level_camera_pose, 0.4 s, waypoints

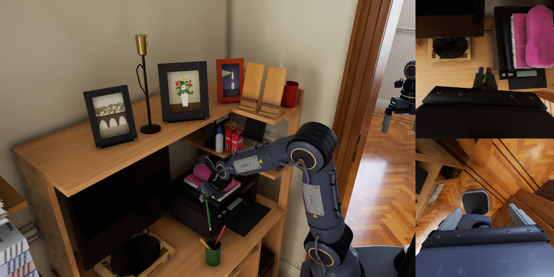R 711 529 1043, 0 100 0, 100 0 9, 110. L -17 734 904, -37 85 38, 74 2 68, 6. Camera 1034, 0 48 88, 100 1 0
R678632511500600500600500509110 L496684476463585538574502568006

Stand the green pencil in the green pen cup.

L494700478462584538573502568000
